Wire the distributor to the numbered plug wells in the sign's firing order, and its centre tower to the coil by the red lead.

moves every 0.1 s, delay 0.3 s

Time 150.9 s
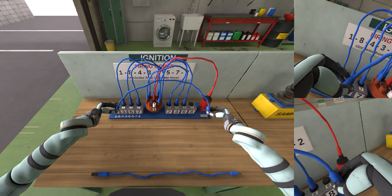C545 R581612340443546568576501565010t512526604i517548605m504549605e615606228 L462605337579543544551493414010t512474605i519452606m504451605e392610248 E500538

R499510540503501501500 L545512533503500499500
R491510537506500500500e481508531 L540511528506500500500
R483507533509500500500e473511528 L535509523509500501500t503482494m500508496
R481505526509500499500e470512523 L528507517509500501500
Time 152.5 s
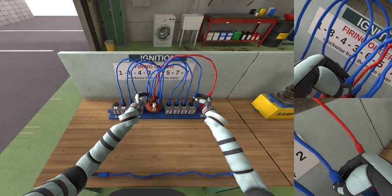C545 R574617371444520580582500557012t512525604i517550605m503550605e591620250 L502609363582520554555500416010t514475605i517452606m504452605e433621265 E500538

hold
R500501500501500500500 L498503500506500497500
R500504501 L497507501510500495500
R499506500501500499500 L497507500509500495500
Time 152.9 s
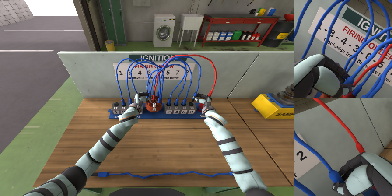C545 R573617371444520580582500557013t512525604i517550605m503550605e591620250 L502609363582520554555500416010t514475605i517452606m504452605e433621265 E500538

R499506500 L498507499506500497500t500487496
R499506500 L499508499503500498500e508503494
R499507499 L500507499e505502497
R499508499 L499507499e505501497
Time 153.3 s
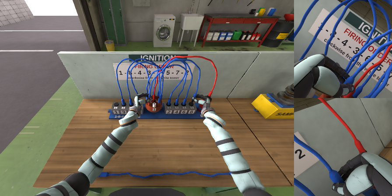C545 R574619371444519580582499557013t512524604i517550605m503550606e589621250 L501612364583509555555506417010t514475605i517452606m504452605e437623261 E500538

R499509499 L499506499e504501497
R499506498
Lt500486496m500505497
Lt500484495i500509496m500506496
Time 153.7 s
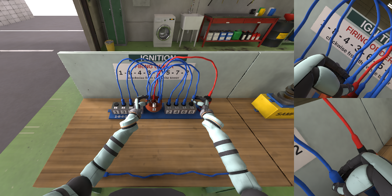C545 R573624372444519580582499558013t513524604i517550605m503550605e587622250 L501616364583507555555507417010t514475605i517452606m504452605e440625258 E500538

R500498500 Lt500483495i500511496
Rt503520493i499487495m500492496 L499501499t500477492i499514494m500508496
R499501499t505534484i499478489m501487493 L500504499t503464482i498523488m501513493
R498505499t507543473i499471482m501483490 L500507499499500499500t505456471i497530481m501517490
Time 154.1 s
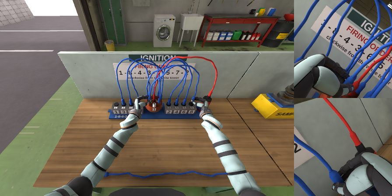C545 R574625372444519580582499558013t513524604i517550605m503550606e587622250 L501616364583507556555507417010t514475605i518452605m503453605e440625258 E500538

R498506499i499470482 L500509499t505456471i498531481
R499506499t506543472m500482490 L500509500
R499506499 Lm500518489
R499505500 Lt505457470i498532480m500517491
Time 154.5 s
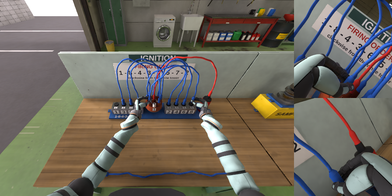C545 R573626372444519581582498558011t514526604i518549605m504550605e586623251 L501618364583506555555506417008t515473604i518452605m506452605e441625258 E500538

hold
hold
L500505499
hold
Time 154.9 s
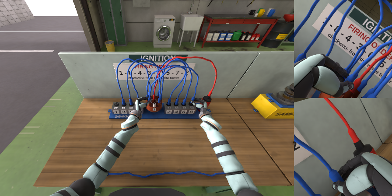C545 R573627372444519581582498557011t513526604i518550605m504550605e585623251 L501618365583505555555506417007t516471604i518451606m504452605e443625258 E500538

L501508499499499500500
L501510498500499500500
L501512497500500501500
L501512497
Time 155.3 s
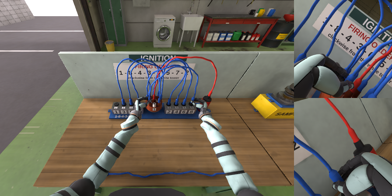C545 R573627372444519581582498557011t513526604i518550605m504550605e585623251 L501619364583505556556507417007t517471604i518451606m504451605e444625257 E500538

R499503500499500500500 L501509498
R499505500 L502509497
R499508500 L501509498
R499511500
